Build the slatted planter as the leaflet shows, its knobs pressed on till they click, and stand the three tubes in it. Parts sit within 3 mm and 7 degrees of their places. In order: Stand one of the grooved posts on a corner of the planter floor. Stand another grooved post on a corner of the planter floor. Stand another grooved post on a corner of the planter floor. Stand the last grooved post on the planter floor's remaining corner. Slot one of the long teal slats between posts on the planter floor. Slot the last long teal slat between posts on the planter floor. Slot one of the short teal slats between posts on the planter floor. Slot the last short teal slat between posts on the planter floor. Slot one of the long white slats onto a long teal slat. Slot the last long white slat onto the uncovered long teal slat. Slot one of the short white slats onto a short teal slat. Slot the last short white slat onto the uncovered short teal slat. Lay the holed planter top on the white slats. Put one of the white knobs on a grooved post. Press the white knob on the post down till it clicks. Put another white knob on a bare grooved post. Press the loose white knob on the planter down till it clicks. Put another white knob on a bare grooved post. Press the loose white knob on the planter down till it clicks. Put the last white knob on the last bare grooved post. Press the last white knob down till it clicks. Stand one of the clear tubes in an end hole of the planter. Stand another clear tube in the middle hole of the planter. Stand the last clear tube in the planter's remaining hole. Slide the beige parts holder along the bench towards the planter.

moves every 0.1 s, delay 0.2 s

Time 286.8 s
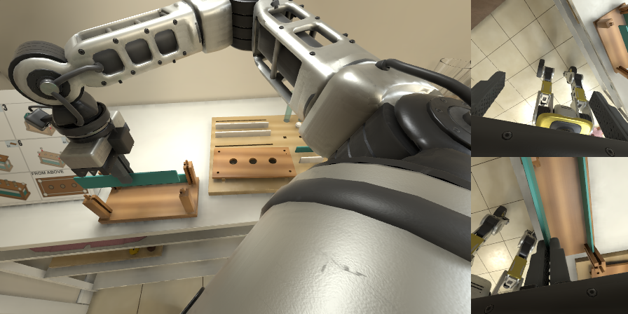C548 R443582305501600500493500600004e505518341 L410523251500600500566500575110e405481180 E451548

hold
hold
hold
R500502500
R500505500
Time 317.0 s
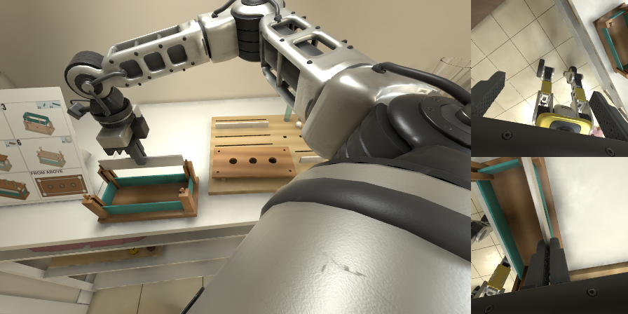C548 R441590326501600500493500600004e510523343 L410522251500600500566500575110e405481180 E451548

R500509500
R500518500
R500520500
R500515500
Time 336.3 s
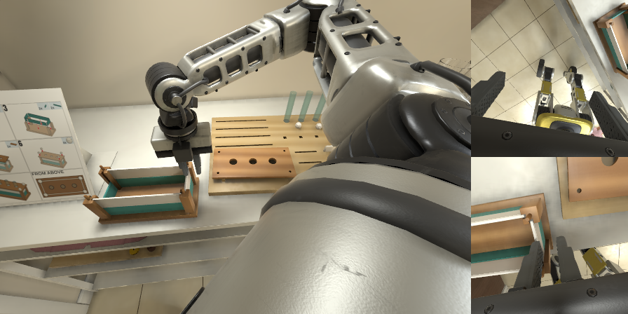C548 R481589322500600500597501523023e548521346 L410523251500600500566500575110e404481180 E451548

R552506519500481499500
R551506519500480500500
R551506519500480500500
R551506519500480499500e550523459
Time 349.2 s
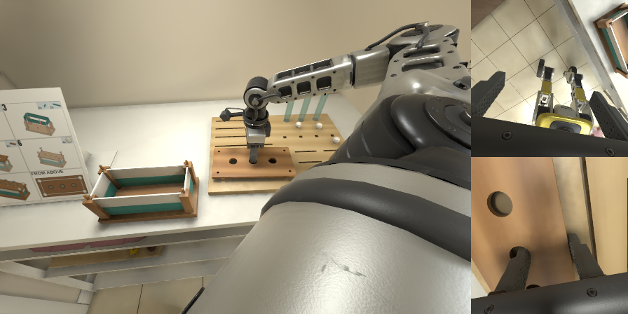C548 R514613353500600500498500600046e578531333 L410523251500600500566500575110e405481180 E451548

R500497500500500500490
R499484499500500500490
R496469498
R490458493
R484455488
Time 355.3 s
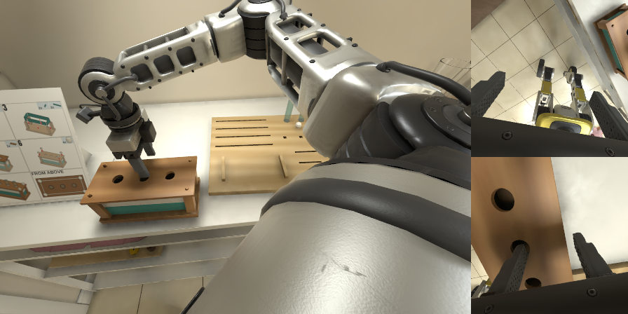C548 R448589326499600500490500600057e520520345 L410523251500600500566500575110e405481180 E451548

R557505512500493499496
R557506510500493500500
R557506509500493500500
R557506508500493499500
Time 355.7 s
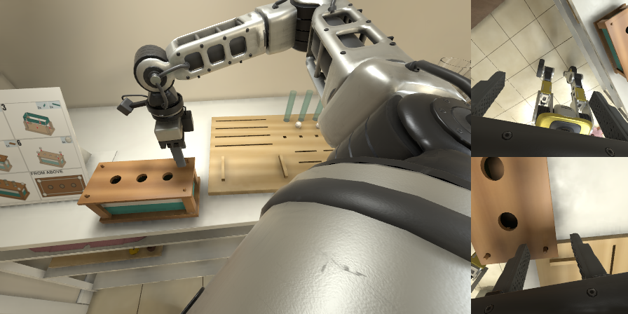C548 R472589331499600500481500598053e545521346 L410522251500600500566500575110e405481180 E451548

R557506508500494499496
R557506507500494499500
R558506505500493499497
R558506504500493499500
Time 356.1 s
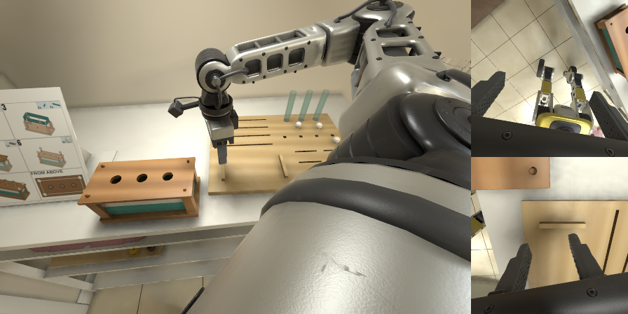C548 R496592334499600500471500596049e571527338 L410522251500600500566500575110e405481180 E451548

R557506504500494500500
R557505503500494500500
R558505502500493499496e541516443
R558506500500493499500e534515440
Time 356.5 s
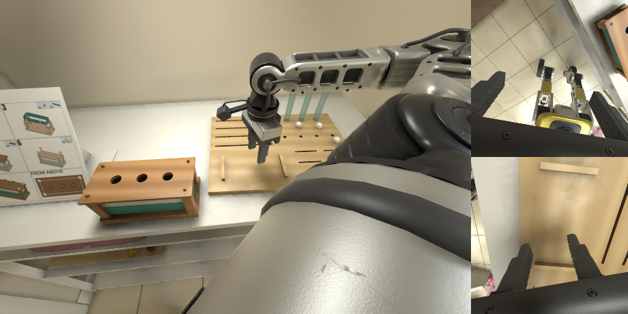C548 R523594336499600500461500592046e594534318 L410522251500600500566500575110e405481180 E451548

R557507499500493500500e526510440
R558506499500493499500e521505441
R558505498500493499495e515501444
R557505497500493499500e510497449
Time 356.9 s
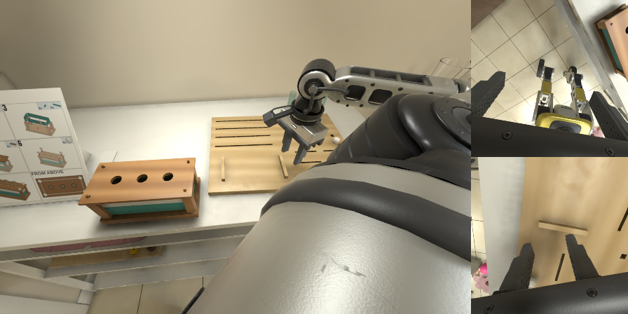C548 R548597335500600500452500588042e606539292 L410523251500600500566500575110e404481180 E451548

R554507496500494500500
R540512497500495500500e503490471
R525516498e502487486
R512512499500498499500e501489497
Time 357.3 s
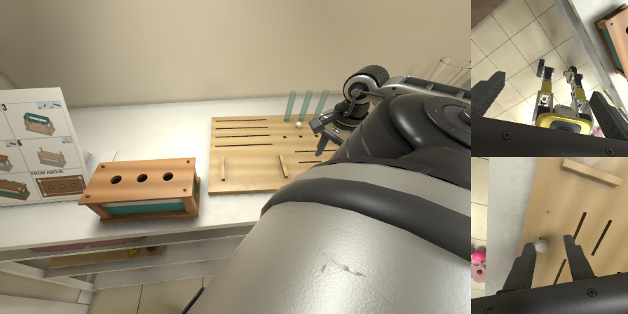C548 R568600334499600500445500584037e608537273 L410522251500600500566500575110e405481180 E451548

hold
hold
hold
R499513501e501492506
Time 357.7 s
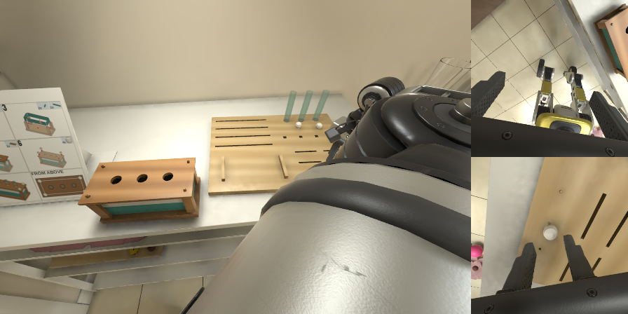C548 R573604333500600500443500582037e609534272 L410523251500600500566500575110e405481180 E451548

R498524501e500484516
R499526501e500483518
R500521500e499487515
R500513500e499490511
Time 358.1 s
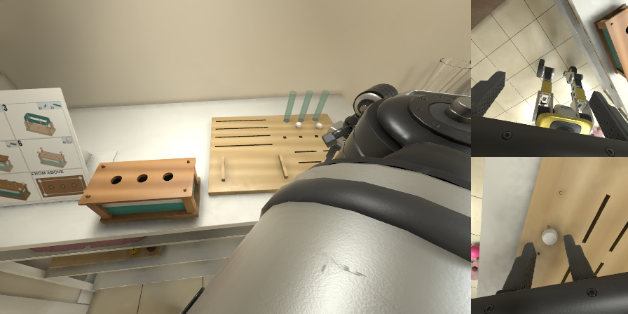C548 R572610334500600500443500582037e609529278 L410523251500600500566500575110e405481180 E451548

Re499492507
R500501500
hold
R500500500
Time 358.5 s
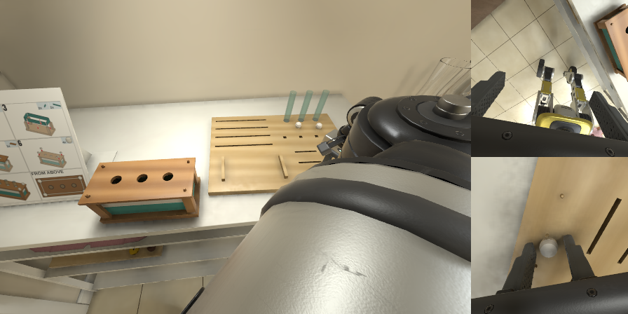C548 R572615334500600500443500582037e608527281 L410523251500600500566500575110e405481180 E451548

R500500500500500500463
hold
R500500500
hold
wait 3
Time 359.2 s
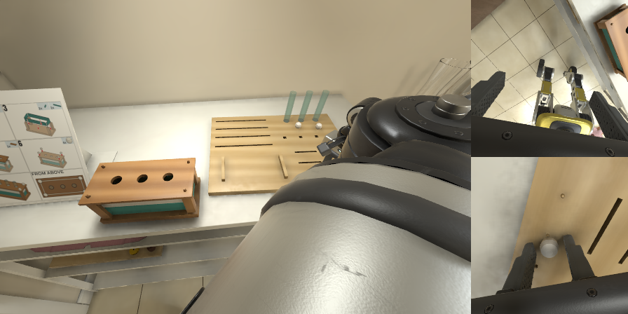C548 R573615334500600500443500582021e608527281 L410523251500600500566500575110e404481180 E451548

hold
R498498500
R488489501500501500500
R476480501
R460479501500501500500
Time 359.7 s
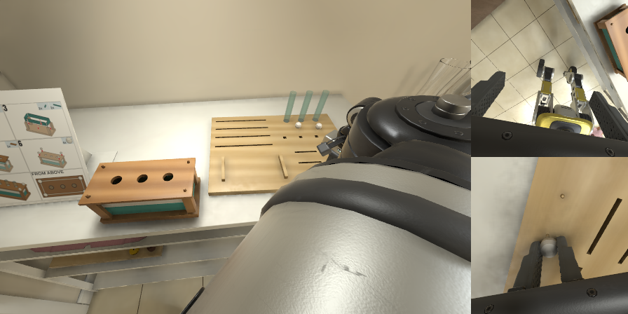C548 R571613334500600500443500582021e608526281 L410523251500600500566500575110e404481180 E451548

R450483501500502500500e494507531
R446486501500502500500e491511538
R445486501500502501500
R444486499500502501500
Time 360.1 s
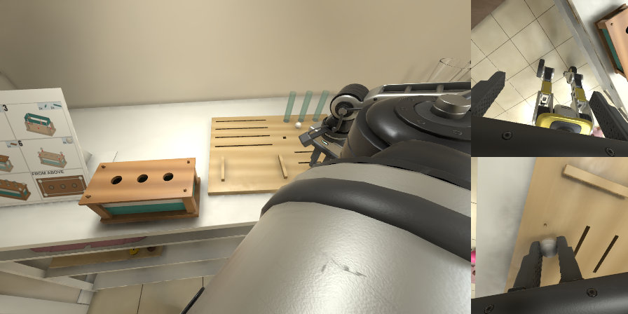C548 R554606335501600500445500584021e606528293 L410523251500600500566500575110e405481180 E451548

R444485499500503500500
R445485498
R445486497500502500500
R445486496500503501500
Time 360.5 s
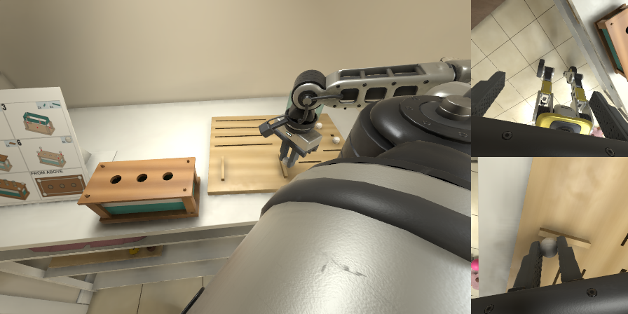C548 R531599335501600500448500585021e596530315 L410522251500600500566500575110e405481180 E451548

R445486496
R445486496500502500500
R445486495500502500500e445494536
R445485494500502501500e444491529 Le500496499
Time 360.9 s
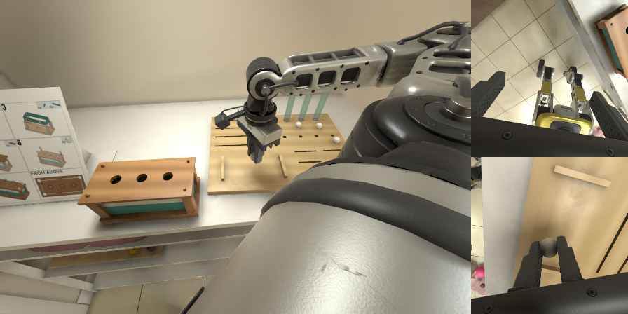C548 R507593333500600500450500587021e576530335 L410522251500600500566500575110e405481180 E451548

R445485493500502501500e444491523
R446486492500502500500e444492518
R449487492500502500500e446493512
R459494493e456494506
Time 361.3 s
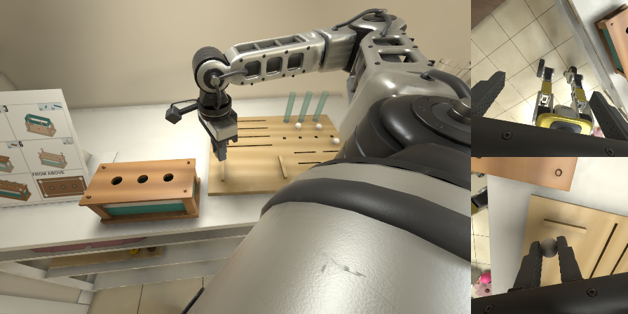C548 R484588331500600500453500588021e551527345 L410523251500600500566500575110e405481180 E451548

R472501495500501501500e472500503
R486503498e486501501 Le499501500
hold
R500501500
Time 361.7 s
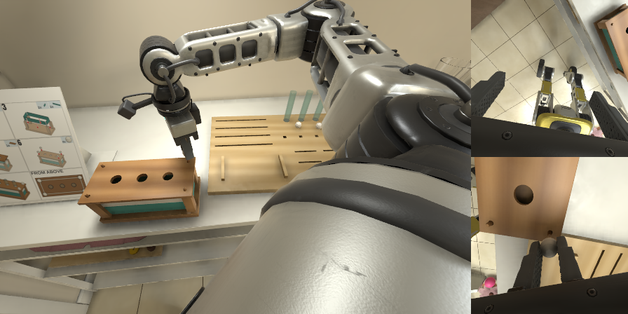C548 R468586328500600500455500589021e537526347 L410523251500600500566500575110e405481180 E451548

hold
R501501500
R502507501
R504513501
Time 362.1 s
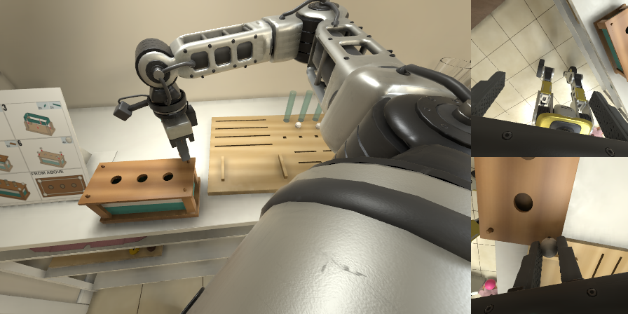C548 R468586328500600500455500589021e538526347 L410523251500600500566500575110e405481180 E451548

R503514501500500501500
R501513500
R501513500
R501518500
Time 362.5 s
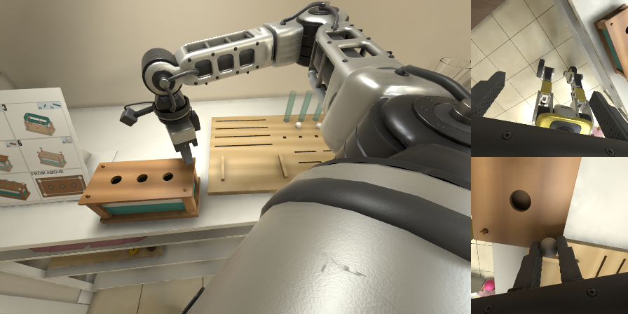C548 R469590329499600500455500589021e539527347 L410523251500600500566500575110e404481180 E451548

R501519500
hold
hold
hold
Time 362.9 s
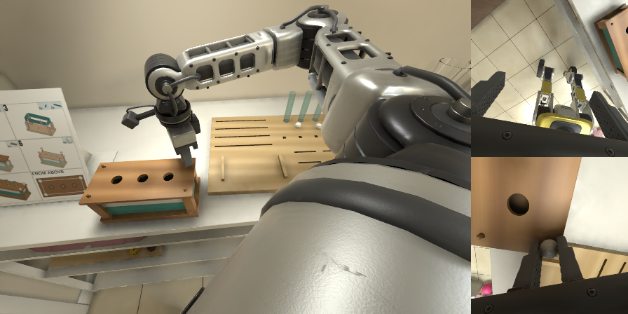C548 R469592329498600500455499589021e539529348 L410523251500600500566500575110e404481181 E451548

R502504500
R502500500499500498512
hold
R500497500
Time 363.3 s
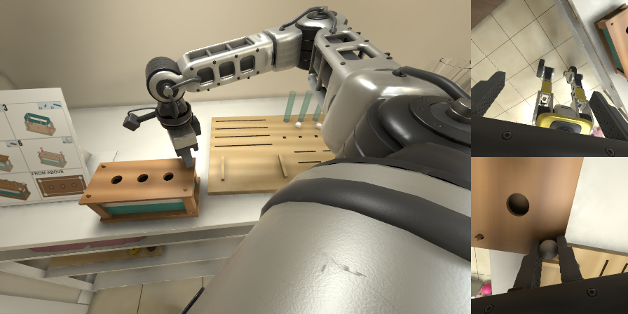C548 R469592328498600500455499589026e539529347 L410523251500600500566500575110e405481180 E451548

R500491500
R500484500
R500483500
R500486500
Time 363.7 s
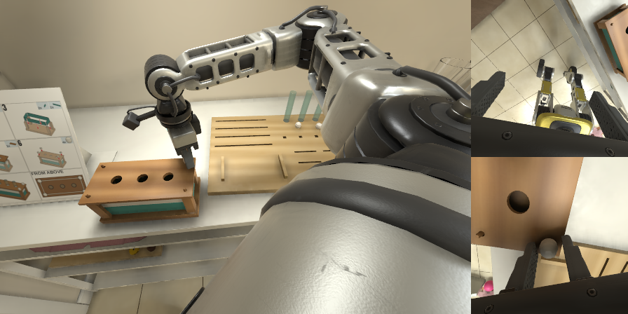C548 R469590328500600500455500589033e539527347 L410522251500600500566500575110e405481180 E451548

R499492500
R499496500
hold
hold
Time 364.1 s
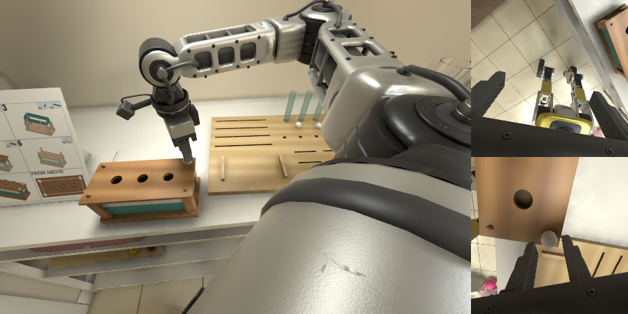C548 R469585328500600500455500589033e539526347 L410523251500600500566500575110e405481180 E451548

R500500500500500500467
hold
hold
hold
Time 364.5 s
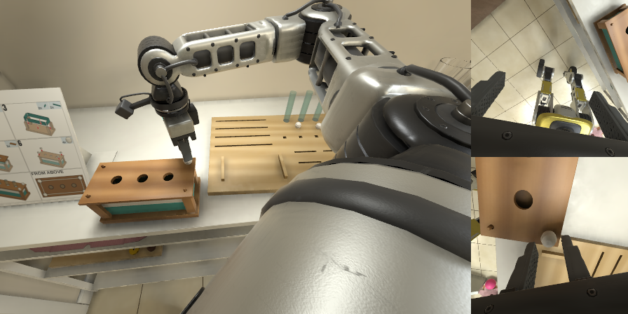C548 R469585328500600500455500589003e539526347 L410523251500600500566500575110e405481180 E451548

R500501500
R500506500
R500511500
R500513500
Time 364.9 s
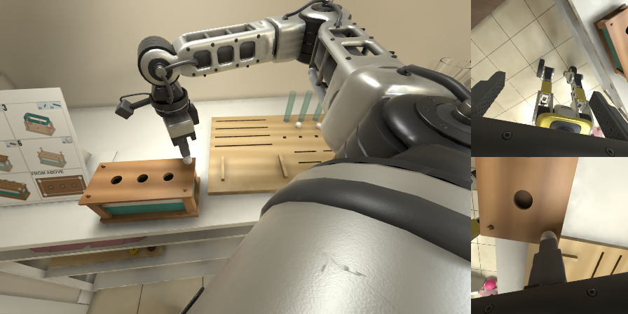C548 R469586328500600500455500589000e539526347 L410523251500600500566500575110e405481180 E451548

R501513500
hold
R501513500
hold
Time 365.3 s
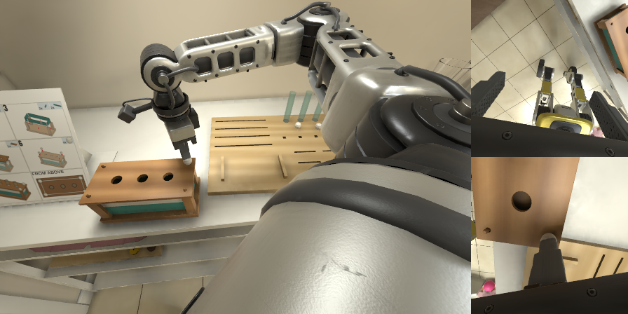C548 R469587329499600500455499589000e538527348 L410523251500600500566500575110e404481181 E451548

hold
R508499502
R517488505499500499510
R532489512500499500507
R546498516500498500509
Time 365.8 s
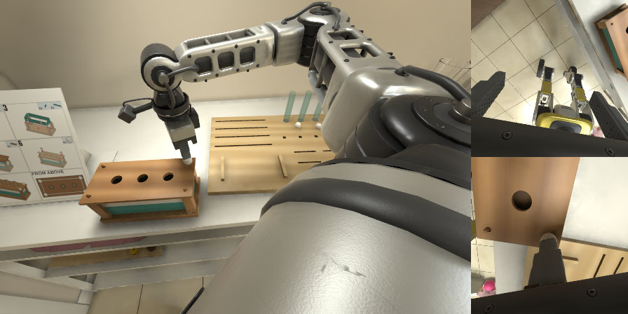C548 R472585329500600499455501589000e542526347 L410523251500600500566500575110e405481180 E451548

R553506518500498500500
R553508519500498500503
R553509519
R553508519500498499504
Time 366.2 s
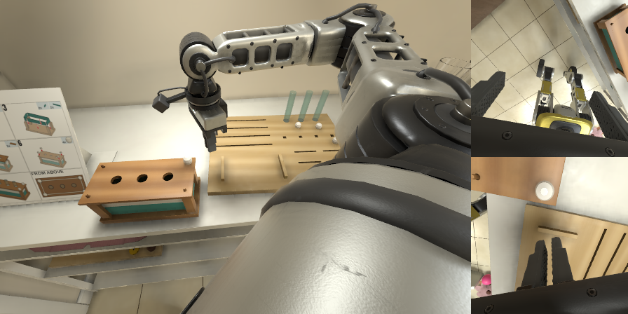C548 R493586336499600500453500588011e565528341 L410522251500600500566500575110e405481180 E451548

R553508519
R553508519500498500503
R553508519e539505463 Le500500499
R554508519500498499504e533506464
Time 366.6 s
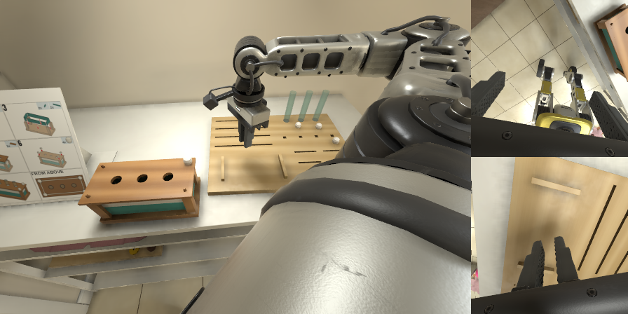C548 R513589343500600499451500587018e586530327 L410523251500600500566500575110e405481180 E451548

R553509519500498499500e527503466
R553509519500498499503e523503467
R553508519501498500500
R553508519501498500504
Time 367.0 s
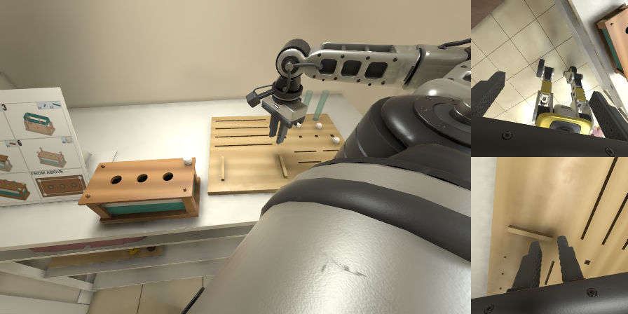C548 R536593351500600499449500586025e598532312 L410523251500600500566500575110e405481180 E451548

R553508519500498499500
R552508519500498499503e508501483
R553508519e506503486
R553508519500498500503e504501491
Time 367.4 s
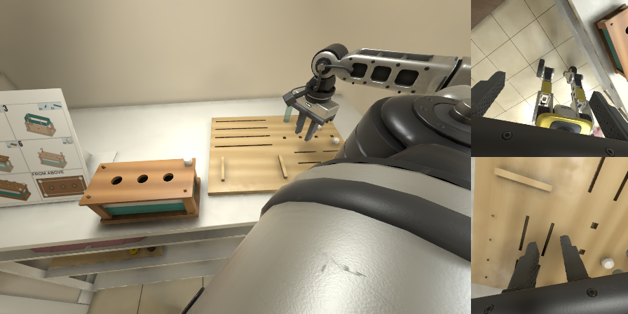C548 R558597359500600500446500584032e603532302 L410523251500600500566500575110e404481180 E451548

R552508519e502499495
R550508518501498499500e500501500
R539510514501498499500e499503502
R526511509
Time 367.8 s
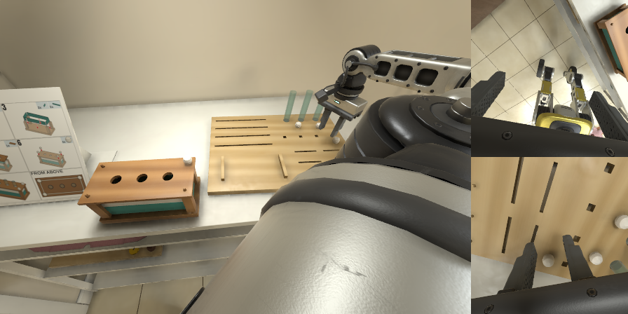C548 R583600368500600500444500583035e604532300 L410522251500600500566500575110e405481180 E451548

R513507505
R504503502
hold
hold
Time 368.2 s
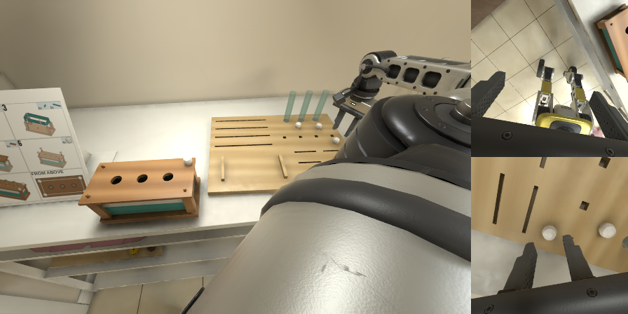C548 R591604370500600500443500582035e603533301 L410523251500600500566500575110e405481180 E451548

R499512500
R498524499
R498527499
R499522500
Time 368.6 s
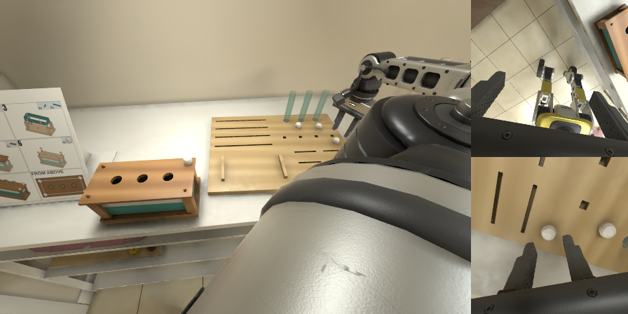C548 R590607370500600500443500582035e603533302 L410523251500600500566500575110e405481180 E451548

R500513500
R500505500500500500465
R500501500
hold
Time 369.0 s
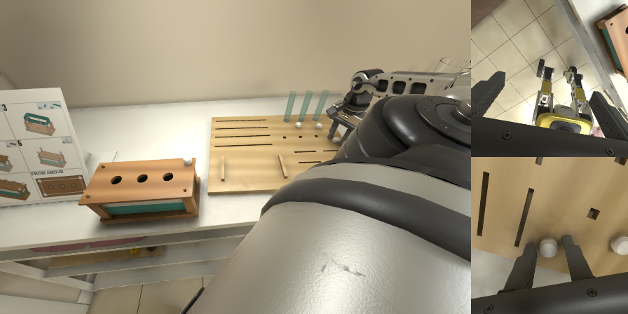C548 R590615370500600500443500582033e602534304 L410523251500600500566500575110e405481180 E451548

hold
R498499499
R489490495e503500493
R476481490e504500491
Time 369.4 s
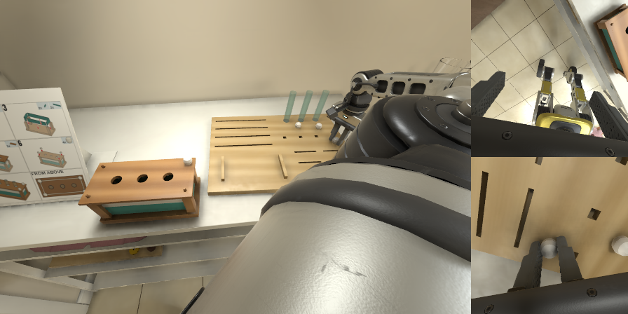C548 R589614370500600500443500582020e602534304 L410523251500600500566500575110e405481180 E451548

R460480482500501500500e504498491
R447484476500502500500e502495496
R442487473499502500500e501496499
R441487472499502501500e498499505
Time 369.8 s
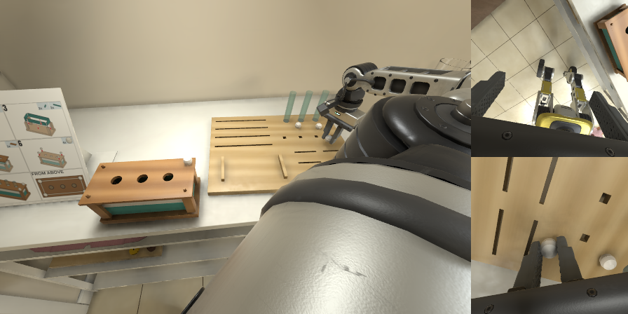C548 R571606362501600501445500583020e603533300 L410523251500600500566500575110e405481180 E451548

R441487472500502501500e495499511
R441487471500502500500e492498518
R442487471499502500500e489500523
R442487470499502501500e483502529
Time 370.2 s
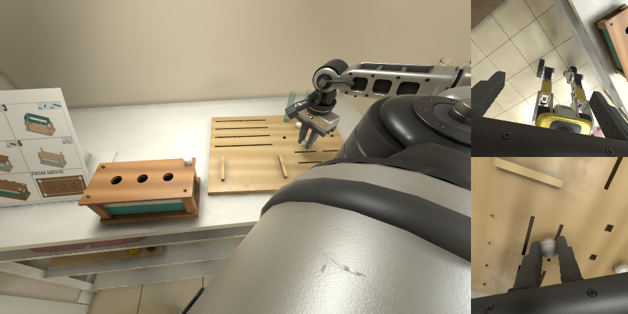C548 R549601351501600501447500585020e602532304 L410522251500600500566500575110e405481180 E451548

R442487470500502501500
R443487469500502500500
R443487468499503500500
R443487468
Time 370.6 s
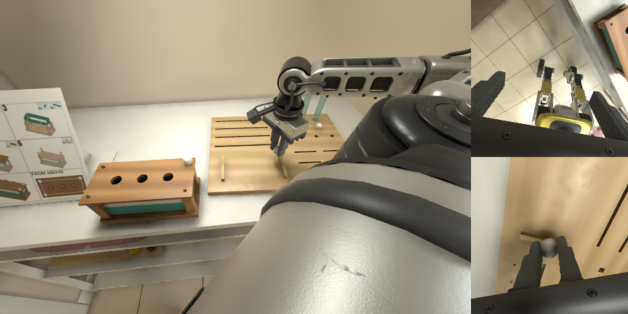C548 R521595337501600501449500586020e593532319 L410523251500600500566500575110e405481180 E451548

R444487468500502501500
R444487468500503501500
R444487467e432489535
R444487466499502500500e427486529
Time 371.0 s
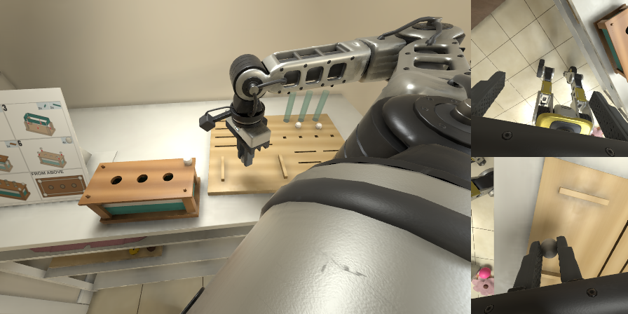C548 R497590323500600500452500588020e571529338 L410523251500600500566500575110e405481180 E451548

R446487466500502500500e425487520
R450489468500502501500e430489510
R461496475500502501500e446492503
R474502483
